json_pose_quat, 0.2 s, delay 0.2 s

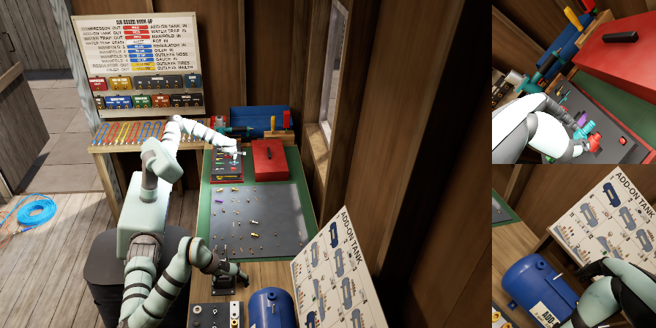R 387 -398 360, 0 0 -100, 100 0 0, 81, tips 13 -10 103, 18 89 104, 3 90 105. L 420 562 115, 0 -1 -100, -11 -99 1, 5, tips 13 -27 104, 13 -50 105, 6 -38 53. Base. Camera 420 -1111 1359, 3 80 -60, 100 -6 -2
{"right": {"position": [0.387, -0.398, 0.360], "rotation": [0.001, -0.707, -0.707, -0.001], "gripper": 0.081, "thumb": [0.013, -0.010, 0.103], "index": [0.018, 0.089, 0.104], "middle": [0.003, 0.090, 0.105]}, "left": {"position": [0.420, 0.562, 0.115], "rotation": [0.005, 0.999, -0.054, -0.001], "gripper": 0.005, "thumb": [0.013, -0.027, 0.104], "index": [0.013, -0.050, 0.105], "middle": [0.006, -0.038, 0.053]}, "base": [0.000, 0.000, 0.000]}

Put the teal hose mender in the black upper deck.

{"left": {"position": [0.420, 0.675, 0.115], "rotation": [-0.001, 1.000, -0.025, -0.001], "gripper": 0.000, "thumb": [0.015, -0.040, 0.100], "index": [0.015, -0.037, 0.100]}}
